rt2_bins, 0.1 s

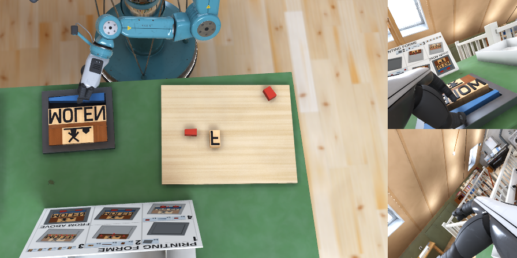R 550 -9 529, 64 77 1, 77 -64 1, 96, tips 15 -12 123, 21 106 124, 4 106 125. L 522 66 39, 48 -22 -85, -82 -44 -36, 14, tips 16 -26 124, 16 -67 126, 7 -43 70. Base. Camera 906 518 1492, -29 -7 -96, -42 91 6

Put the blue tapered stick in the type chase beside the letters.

0 128 128 128 128 128 128 0 128 128 128 128 128 128 128 128 128 130 130 128 129 127 128 219 128 128 128 128 128 128 128 128 128 128 128 128
